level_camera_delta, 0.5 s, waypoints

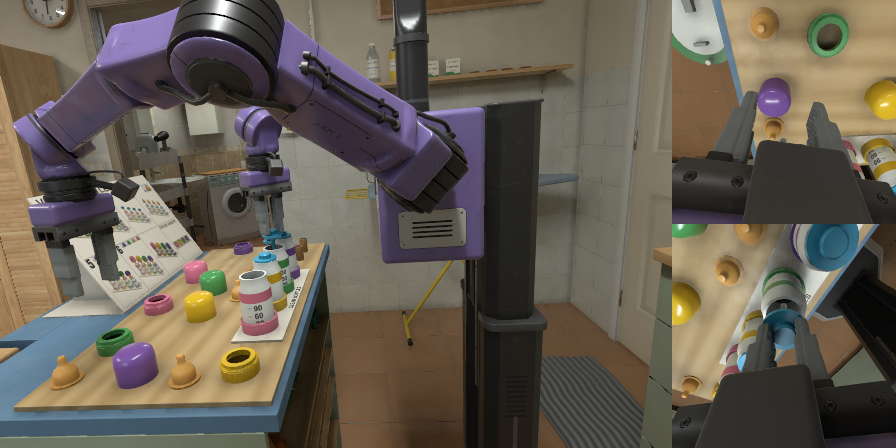R -153 185 797, 0 100 0, 80 -1 59, 22. L -380 183 538, 0 100 0, 32 0 95, 50. Base. Camera 344, -2 23 97, 100 8 0

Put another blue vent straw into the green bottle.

R500528501500500500516 L500500500 B500500500
